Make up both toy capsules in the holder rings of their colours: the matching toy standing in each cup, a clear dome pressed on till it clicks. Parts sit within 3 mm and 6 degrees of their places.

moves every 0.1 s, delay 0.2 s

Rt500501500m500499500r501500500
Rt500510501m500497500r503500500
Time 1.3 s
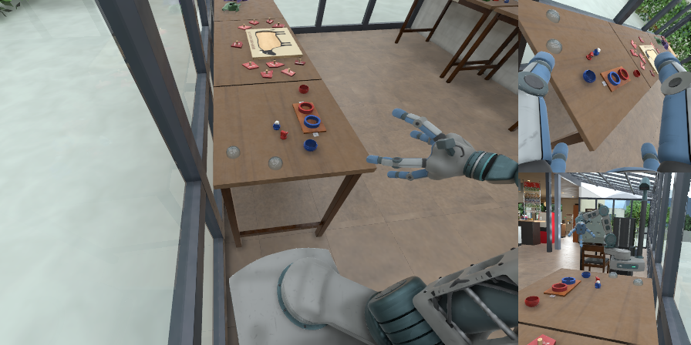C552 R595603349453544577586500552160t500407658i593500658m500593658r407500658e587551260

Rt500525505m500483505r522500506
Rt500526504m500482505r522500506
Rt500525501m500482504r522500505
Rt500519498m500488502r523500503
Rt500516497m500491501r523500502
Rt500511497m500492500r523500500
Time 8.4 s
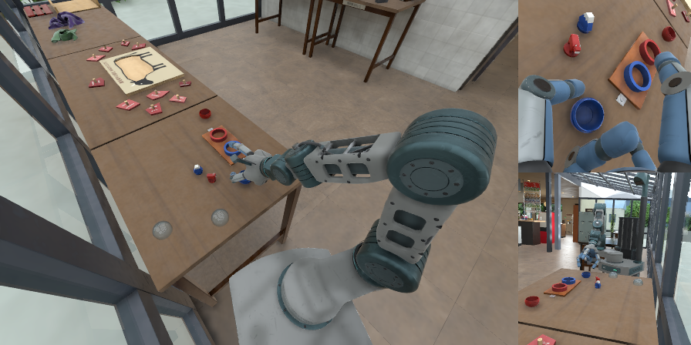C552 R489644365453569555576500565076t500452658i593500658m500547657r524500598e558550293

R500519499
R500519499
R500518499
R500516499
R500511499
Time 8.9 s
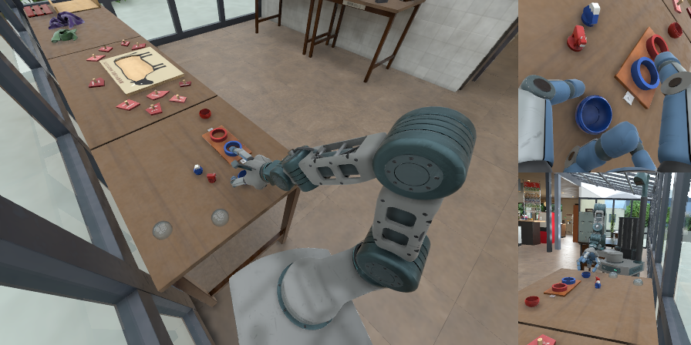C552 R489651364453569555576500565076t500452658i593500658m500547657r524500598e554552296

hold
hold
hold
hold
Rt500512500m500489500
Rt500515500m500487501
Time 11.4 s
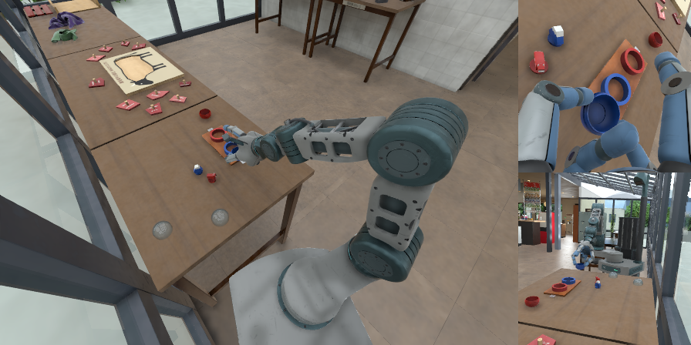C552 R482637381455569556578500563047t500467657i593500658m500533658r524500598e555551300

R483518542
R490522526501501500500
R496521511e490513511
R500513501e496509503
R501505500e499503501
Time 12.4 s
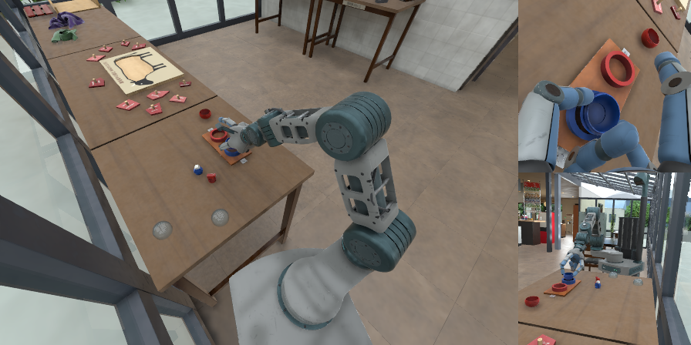C552 R474647402456569557579500561047t500467657i593500658m500533658r524500598e541560320

R501512499
R501509500
R500505500
hold
hold
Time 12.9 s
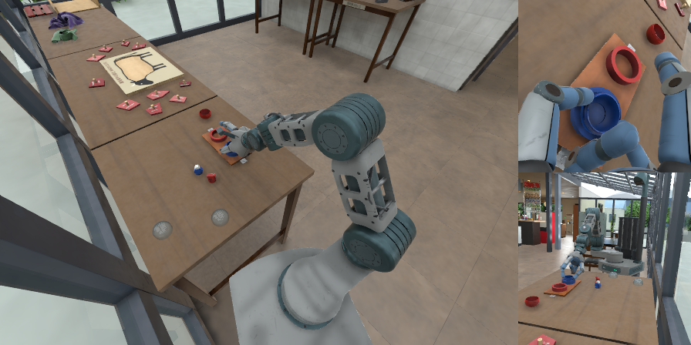C552 R475652402456569557579500561047t500467657i593500658m500533658r524500598e540562321

R500500499
hold
hold
Rt500489500m500513500
Rt500479500
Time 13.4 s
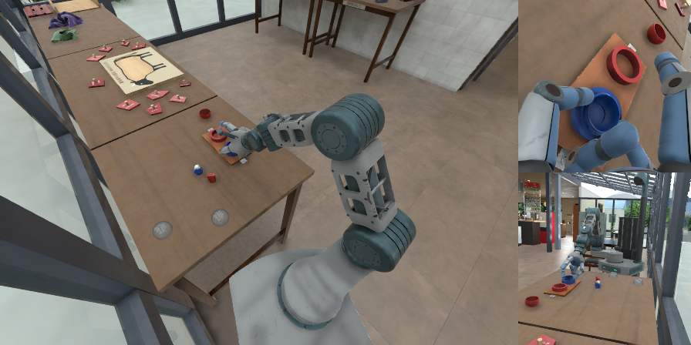C552 R475652401456569557579500561047t500467657i593500658m500534658r524500598e540562321

Rt500477500
Rt500488500m500511499
Rt500501500m500504499
Rt500506501
Rt500506500m500499500
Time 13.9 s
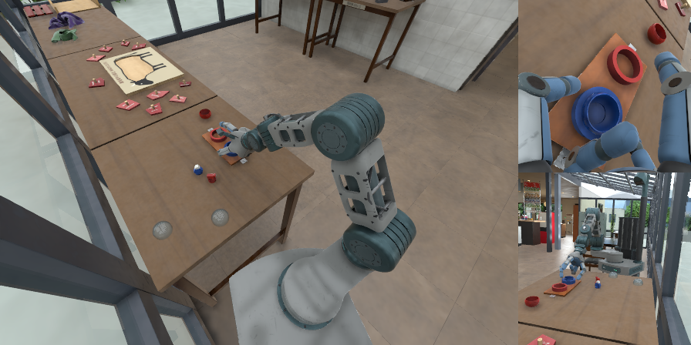C552 R475652401456569557579500561083t500446657i593500658m500548658r524500598e540562321

Rt500503500
hold
hold
R500489501
R499477502
R493467510
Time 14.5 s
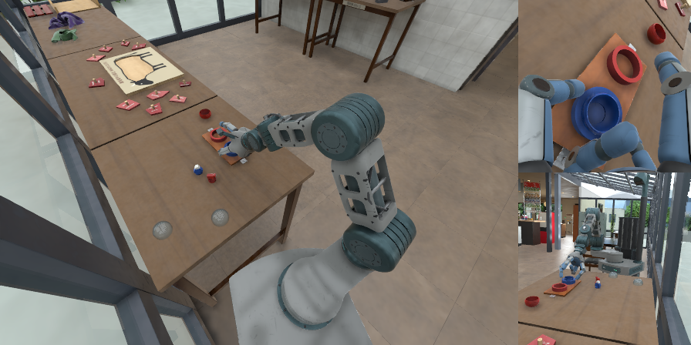C552 R475652401456569557579500561076t500452657i593500658m500548657r524500598e540562321

R486465520500500501500
R478474532501500501500
R474485540502500502500
R471494544502501502500
R471498544503501502500
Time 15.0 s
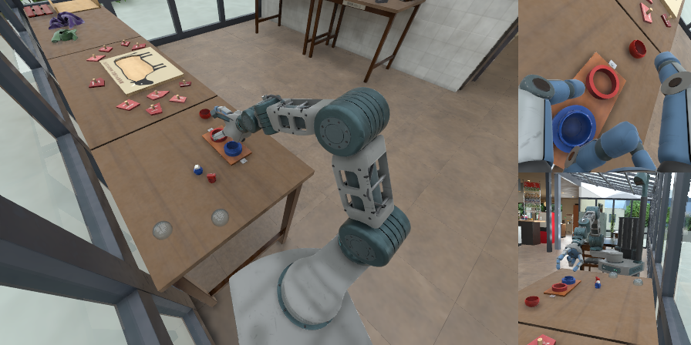C552 R469638410455568558579500561076t500452657i593500658m500548657r524500598e540560323

R471500544
R471500544503501501500e472524532
R471500545503501502500e473528532
R471500544503501502500
R471501545503501502500
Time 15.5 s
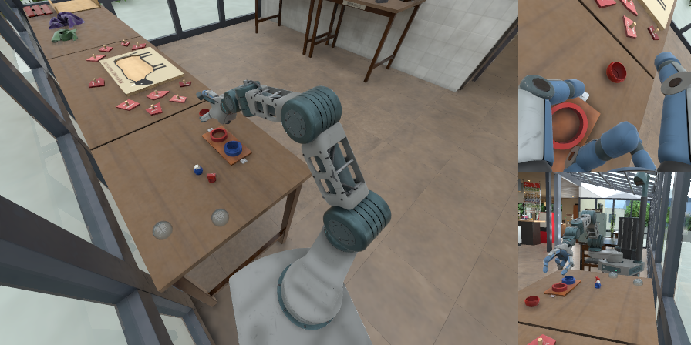C552 R454636433454566560580500560076t500452657i593500658m500548657r524500598e526570340

R470503544503501502500
R473509541
R477515535502501501500
R485519522
R493518510
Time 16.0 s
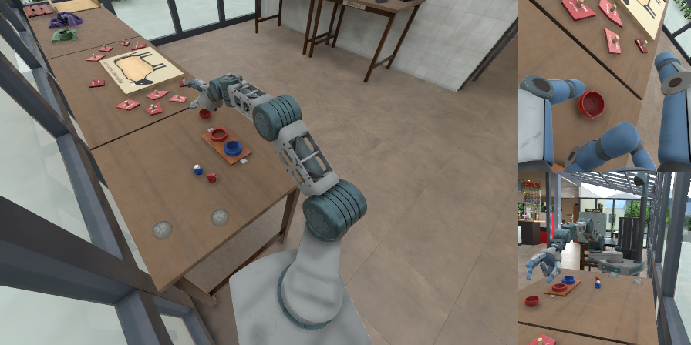C552 R439637456454563563581500559076t500452657i593500658m500548657r524500598e510585357

R499511503501500501500
hold
hold
hold
R501500500
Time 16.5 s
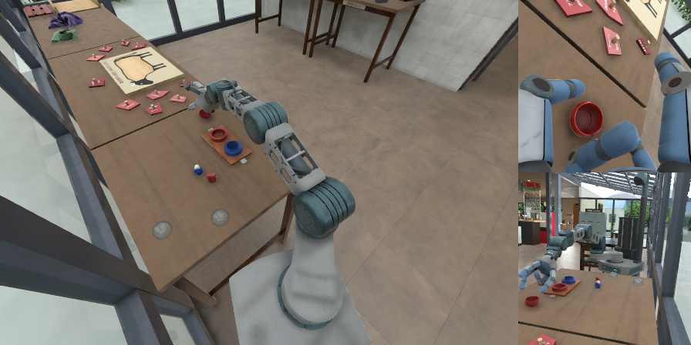C552 R435644462453561564581500559076t500452657i593500658m500548657r524500598e505592362

R501505500
R501513500
R501520500
R502521500500501500500
R502519500
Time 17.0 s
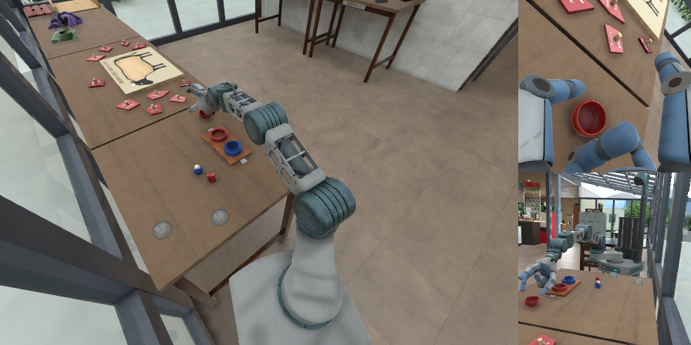C552 R435647462453561564581500559076t500452657i593500658m500548657r524500598e505593362

R501515499
R500511500
R500505500
hold
hold
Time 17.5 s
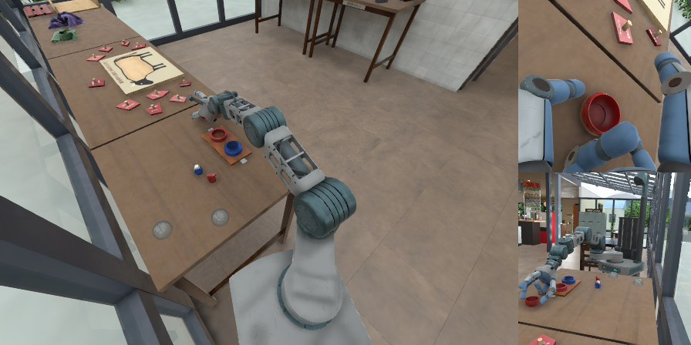C552 R436656462454561564581500558076t500452657i593500658m500548657r524500598e505596363

hold
Rt500512500m500489500
Rt500515500m500487500
Rm500487500
hold
Rt500504500m500492500
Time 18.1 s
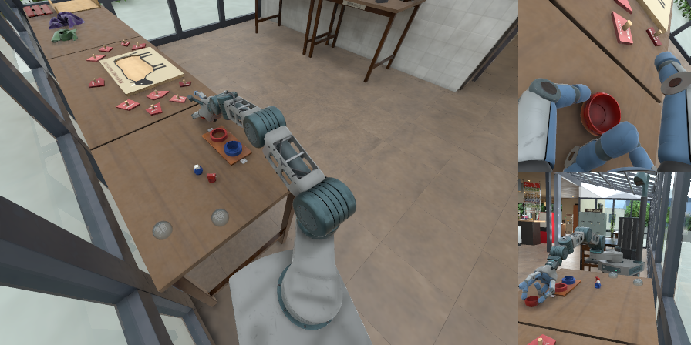C552 R436656462454561564581500558055t500464657i593500658m500538658r524500598e505596363

Rt500506500m500488499
Rt500507499m500485497
Rt500509498m500483495
Rt500510497m500483494
Rt500511495m500484494
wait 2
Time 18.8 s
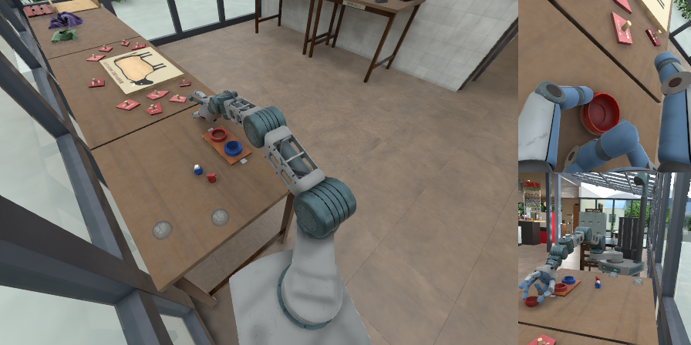C552 R436655462454561564581500558049t500466659i593500658m500534659r524500598e505596363

hold
R500490500e502500499
R501477498
R505464492
R508460483500501500500t500492503m500509502
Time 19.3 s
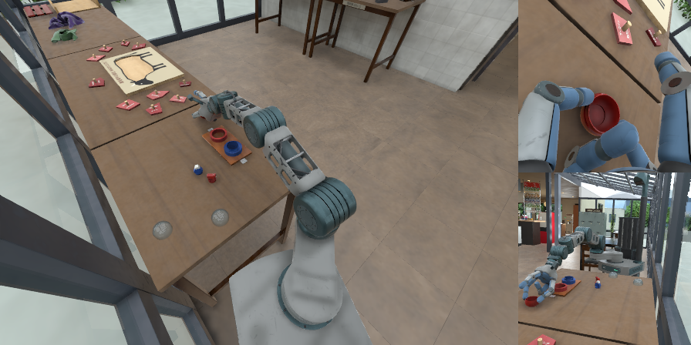C552 R436654462454561564581500558044t500469656i593500658m500532658r524500598e505596362

R514468472500507500500
R514481471500510499500
R508493483t500498501
hold
hold
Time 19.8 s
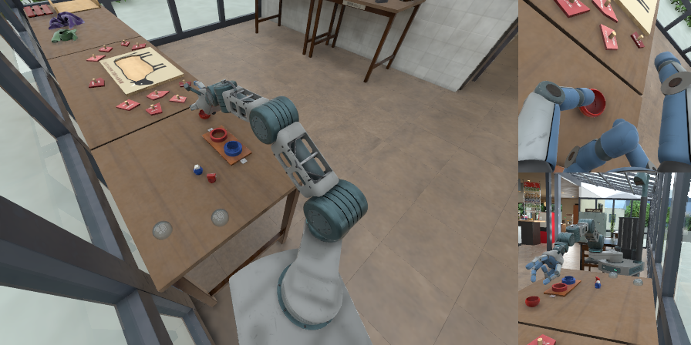C552 R441638452459561568586500552044t500468657i593500658m500531657r524500598e510582352

hold
R499491501
R497484506
R490485517
R483496526500499500500
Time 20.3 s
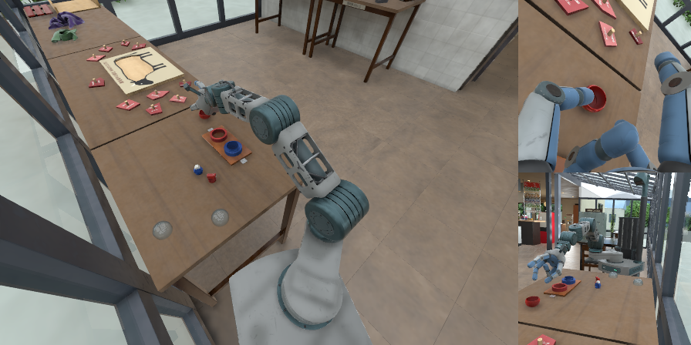C552 R441637451460561568586500550045t500468658i593500658m500532657r524500598e510581351

R484515524
R491527515
R496527506
R499521502
R500511500
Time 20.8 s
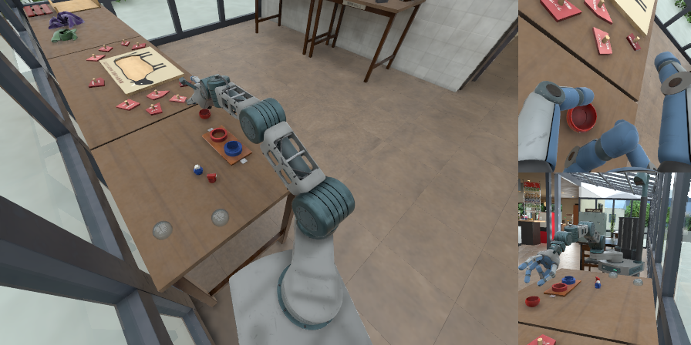C552 R435639461460562568586500551045t500468658i593500658m500532657r524500598e503588358

hold
hold
hold
Rt500486500m500513500
Rt500485500
Rm500513500
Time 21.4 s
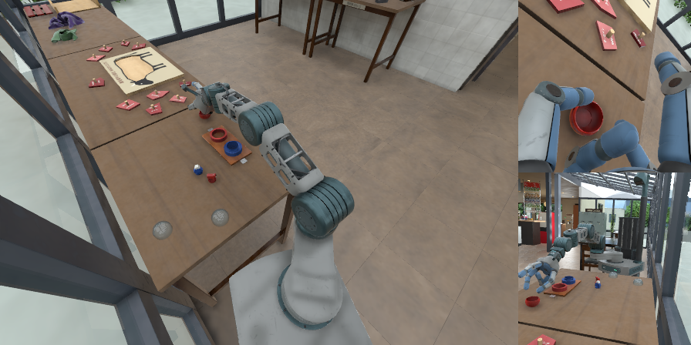C552 R435644462460561568586500551045t500468658i593500658m500532657r524500598e502591359

hold
hold
hold
hold
hold
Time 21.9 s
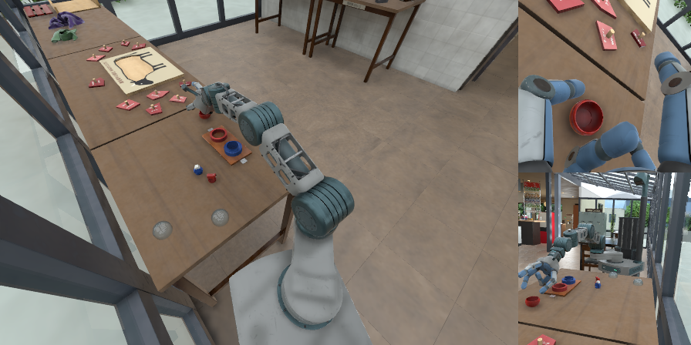C552 R435644462460561568586500551075t500453658i593500658m500547657r524500598e502591359

hold
R500509500
R500518500
R500522500499499500500
R500519499
R500516499
R500513500
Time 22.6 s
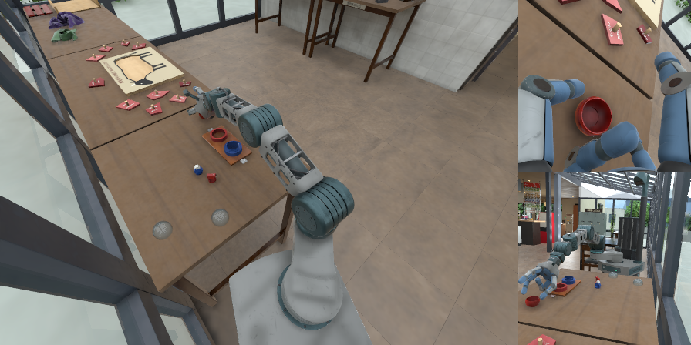C552 R435651462460562567586500552075t500453658i593500658m500547657r524500598e502593360

R500508500e500506501
Re501504500
hold
hold
hold
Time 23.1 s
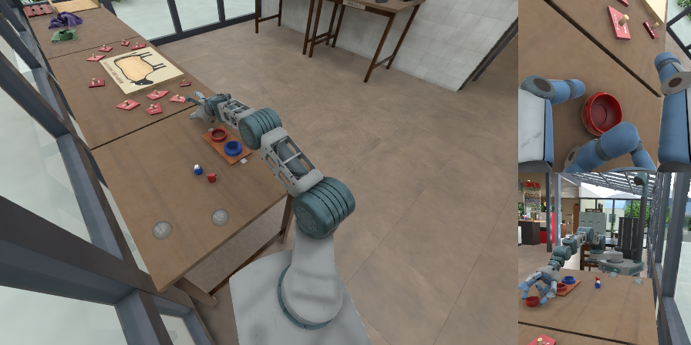C552 R435656461459562567586500552075t500453658i593500658m500547657r524500598e502596361

Rt500515500m500487500
hold
Rm500488500
Rm500494500
Rt500504499m500491499
Rt500506498m500487498
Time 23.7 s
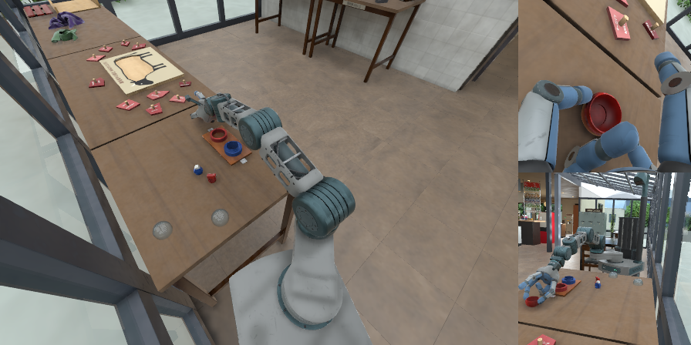C552 R435656461459562567586500552053t500465658i593500658m500537658r524500598e502596361

Rt500508498m500485497
Rt500510497m500483496
Rt500511496m500482494
Rt500513496
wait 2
R500490500
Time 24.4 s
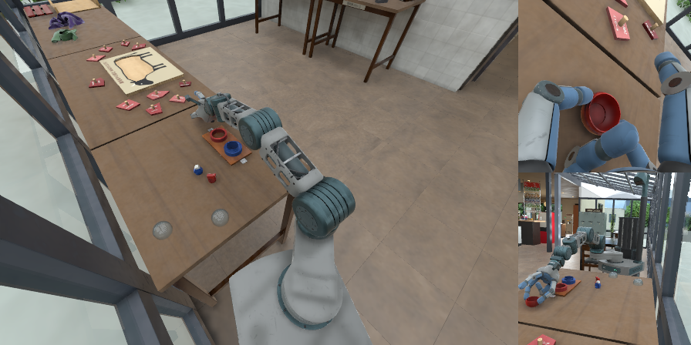C552 R435656461459562567586500552049t500466658i593500658m500535659r524500598e502596361

R501478499
R504465493
R509460484500501501500
R515466472500506501500
R520478463500511500500e514470466
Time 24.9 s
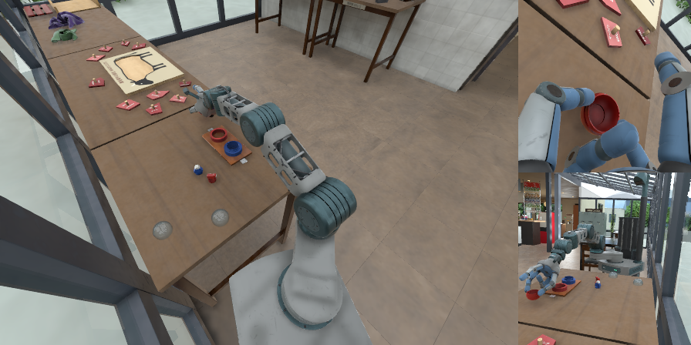C552 R436645459459562567586500552046t500469657i593500658m500533659r524500598e503591359

R522490457500512499500
R524497455499512499500
R525501454499513500500
R523505455500514500500
R521513460500511499500
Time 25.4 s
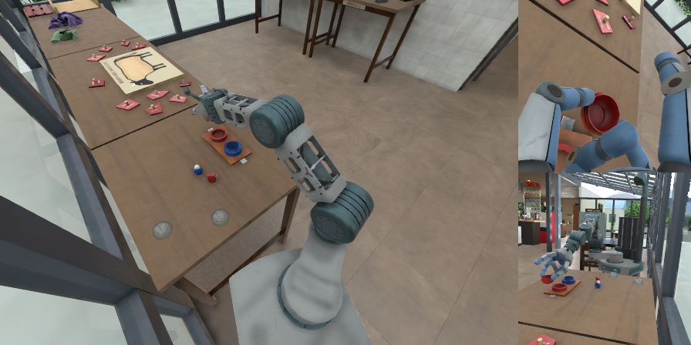C552 R447637439472561574594501535046t500469657i593500658m500533659r524500598e511576343

R517520467499507499500
R511522480
R504520492
R501513499
R500505500
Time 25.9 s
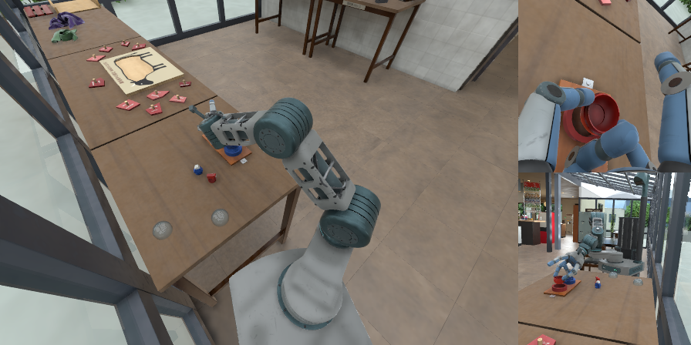C552 R456645423482561577597501523046t500469657i593500658m500533659r524500598e513571331

hold
hold
R500500500
R500503500
R501509500501500500500
R501512500
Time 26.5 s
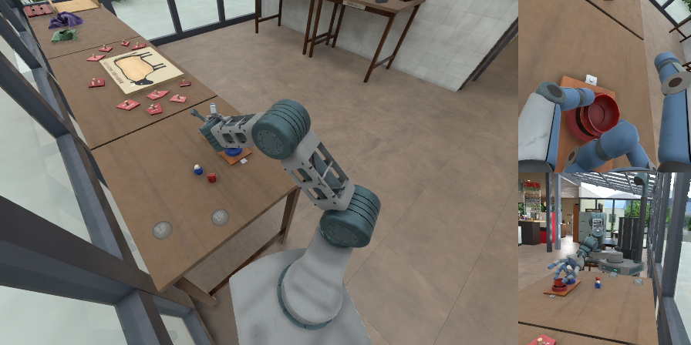C552 R456647422482562577597501522046t500469657i593500658m500533659r524500598e512572331

R500511500
R500508500
hold
hold
hold
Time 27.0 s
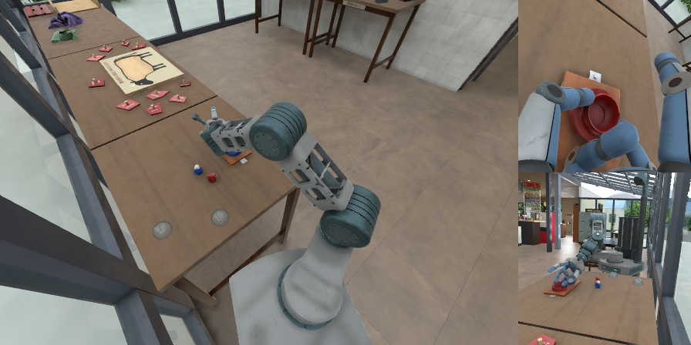C552 R456652422482561577597500522046t500469657i593500658m500533659r524500598e511574332

Rt500481499m500513500
Rt500481498m500512499
Rt500482498
Rt500494500m500507500
Rt500503502m500501500
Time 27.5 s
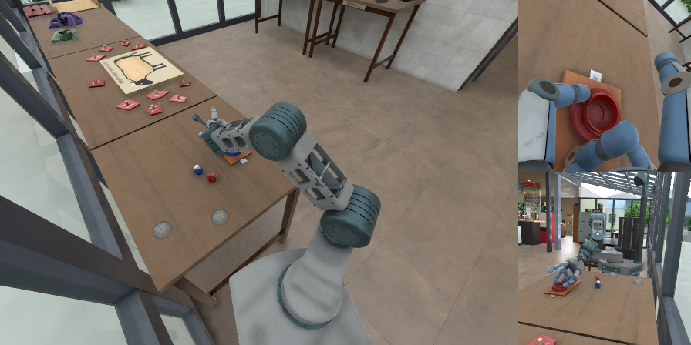C552 R457652422482561577597500522064t500456657i593500658m500540658r524500598e511574332

Rt500506502m500499500
Rt500506501
Rm500498499
Rt500502500
hold
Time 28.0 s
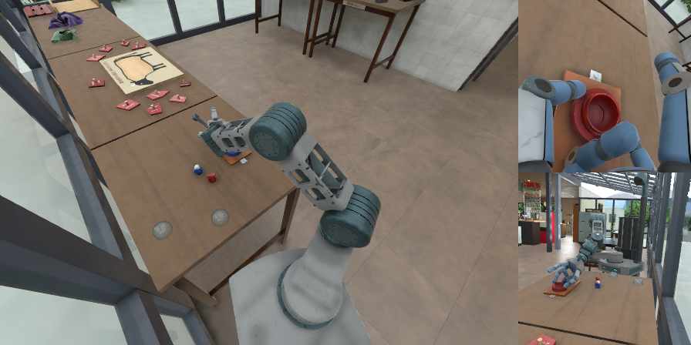C552 R457652422482561577597500522071t500455658i593500658m500545658r524500598e511574332

hold
R500489500
R500476497e509492492
R500466488
R501464479500499499500
R501474479499493499500
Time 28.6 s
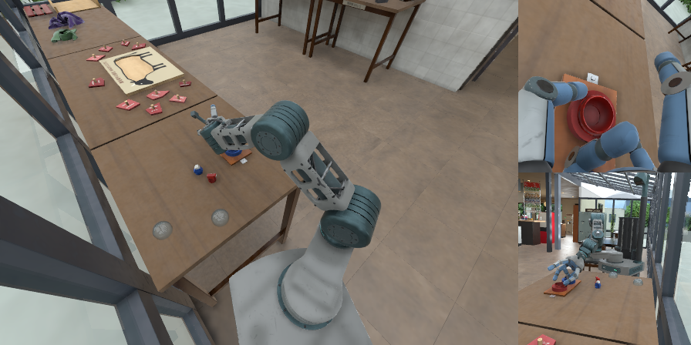C552 R457648422482561577597500522067t500457658i593500658m500543657r524500598e513572331

R501486483499487499500
R503494485499484499500
R501497483499482499500
R501498480499481500500
R502498478499481500500
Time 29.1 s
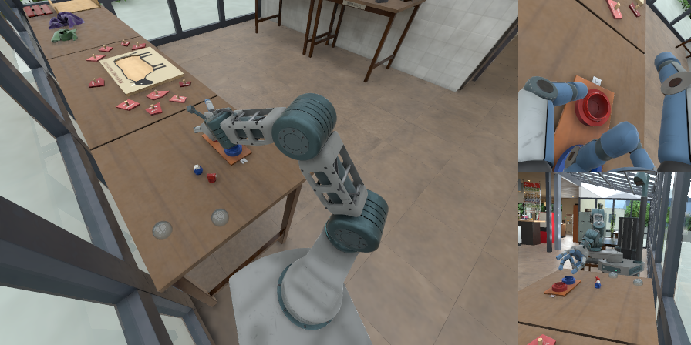C552 R456636412471562573593499538067t500457658i593500658m500543657r524500598e523564323

R502499475499481499500
R502500473499481499500
R502500472499481499500
R502500472498482500500
R501500472498482500500
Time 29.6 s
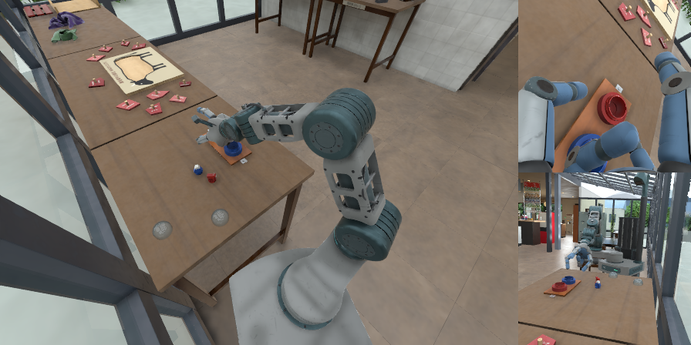C552 R457635399449563559575498566067t500457658i593500658m500543657r524500598e536558319

R501500473499481499500
R501501474499481499500
R501501475499481499500
R501501477498481499500
R501501481498481499500
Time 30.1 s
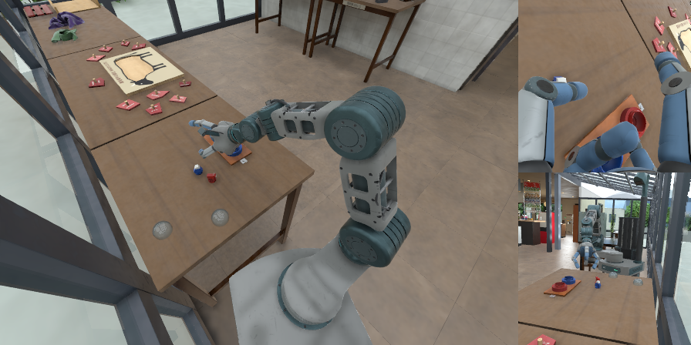C552 R457635384434565538549498587067t500457658i593500658m500543657r524500598e544556317

R501502485499481499500
R501503486499482500500
R501507480499486500500
R500512476499492500500
R500516480499496500500
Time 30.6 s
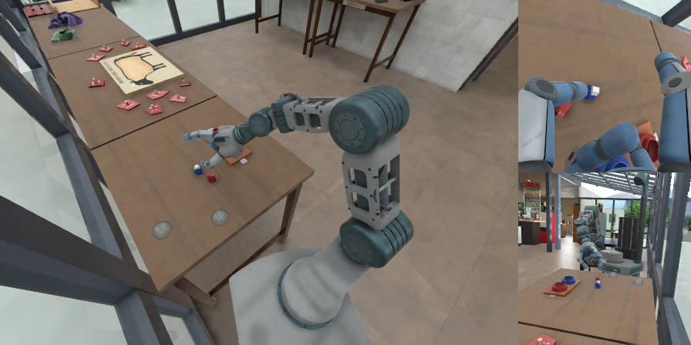C552 R457636373426566513517499599067t500457658i593500658m500543657r524500598e547557321

R500517490e497507500
R500512497
hold
hold
R501509500
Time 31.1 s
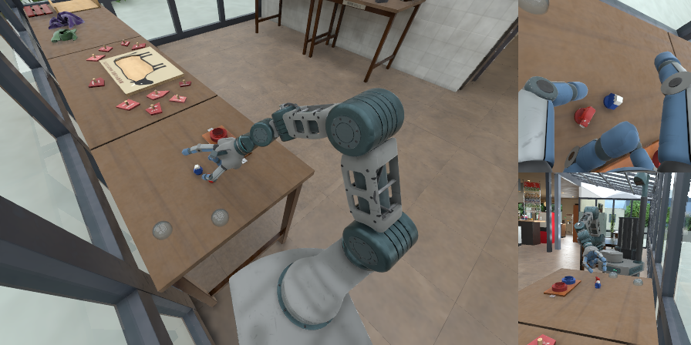C552 R457643365425566507509500600067t500457658i593500658m500543657r524500598e546559321

R501518500
R500521500
R500519500
R500516500
R501514500
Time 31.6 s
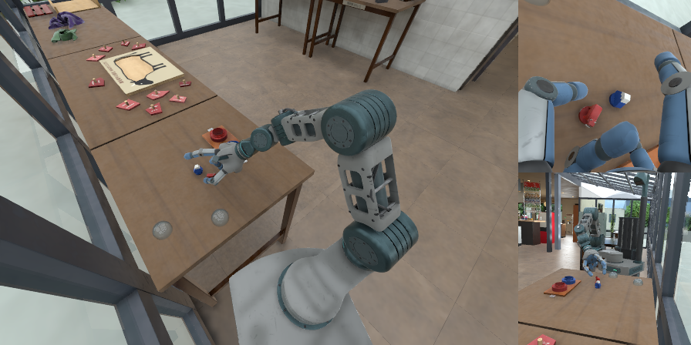C552 R457649365425566506509500600067t500457658i593500658m500543657r524500598e545561323

R501508500
hold
R500500500
hold
hold
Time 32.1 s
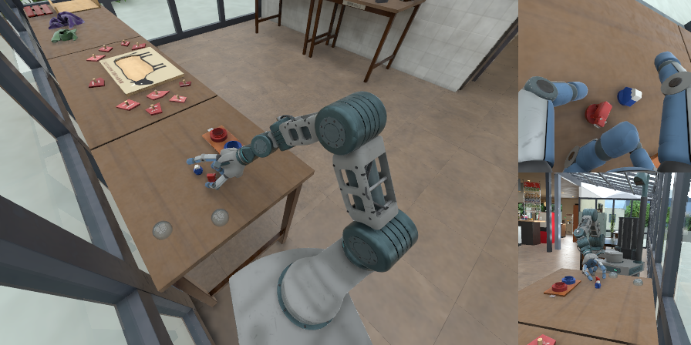C552 R457654365425566507509500600067t500457658i593500658m500543657r524500598e543564326

Rt500517502m500492503
Rt500514504
Rt500516502m500492502
Rt500518498m500491502
Rm500490501
Rt500510497m500489500
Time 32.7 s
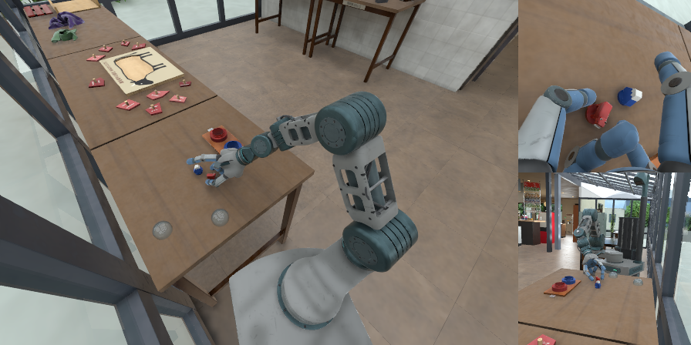C552 R457654365425566507509500600043t500473661i593500658m500535660r524500598e543564326

Rm500486498
Rm500486497
Rm500490497
hold
Rm500494498
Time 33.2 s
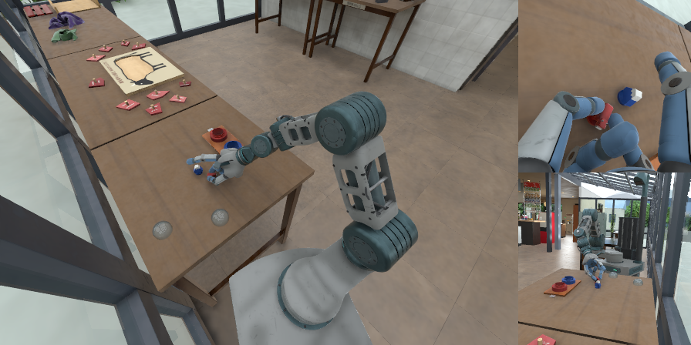C552 R457654365425566507509500600012t500486657i593500658m500518659r524500598e543564326

Rm500492497
Rt500502500m500490496
R500494500m500490495
R500483500t500505499m500490495
R500471503t500507497m500491494
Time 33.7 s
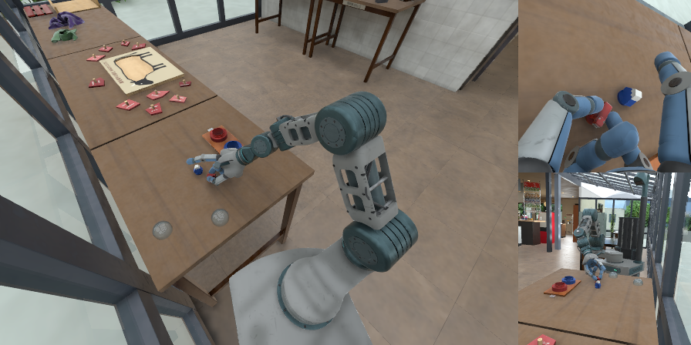C552 R457654365425566507509500600010t500484658i593500658m500514658r524500598e543564326

R500461508
R499459516500502500500
R499466524500505500500
R499477533500509499500
R499487541500514500500
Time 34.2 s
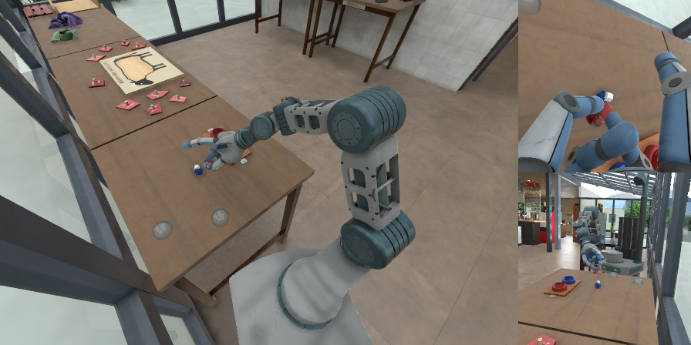C552 R457637370425566508511500599009t500485659i593500658m500514657r524500598e547558322

R499494546501516500500
R499498549501516500500e491508513
R499500551500515500500e490510516
R500500552500515500500e488510519
R499501549501516500500e487508515
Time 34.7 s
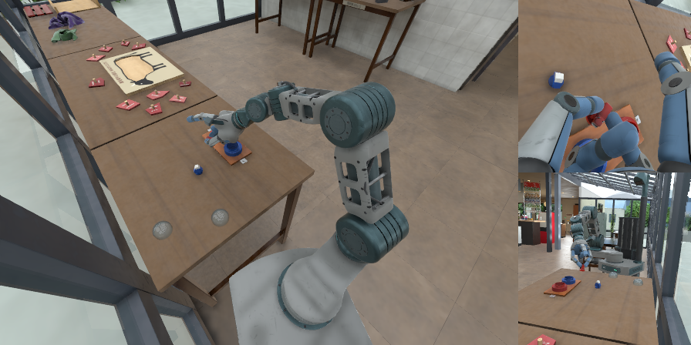C552 R457632393430567526535500594009t500485658i593500658m500514657r524500598e544559326

R499503543501517500500
R499509537501515501500
R499517534501509501500
R500522527501504500500
R501522514
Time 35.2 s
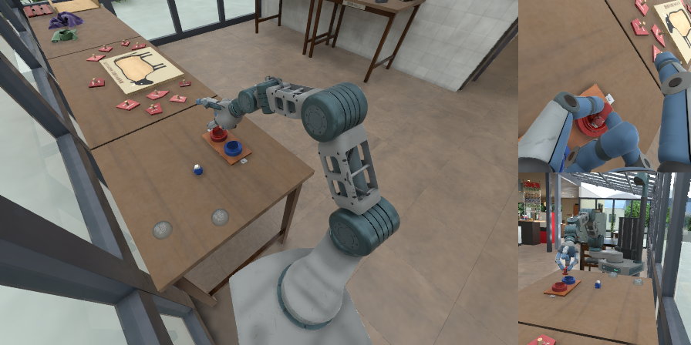C552 R457634417439566544559500581009t500485658i593500658m500514657r524500598e537564335

R500516504
R500508500
hold
R500500499
hold
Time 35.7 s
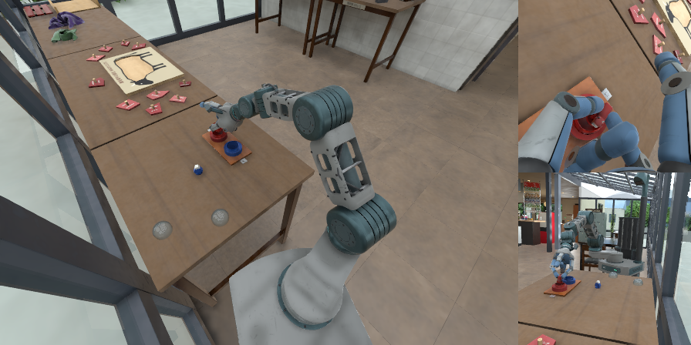C552 R457642423440566545560500580009t500485658i593500658m500514657r524500598e534569341

R500501500
R500506500
R501512500
R501513500
R500511500
R500509500
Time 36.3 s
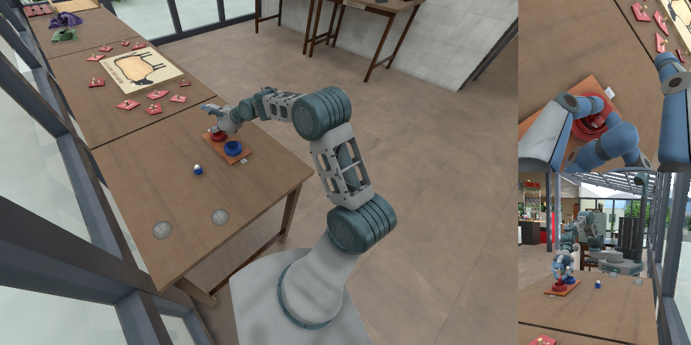C552 R457646423440566545560500580009t500485658i593500658m500514657r524500598e534570341

R500508500
hold
R500502500
hold
hold
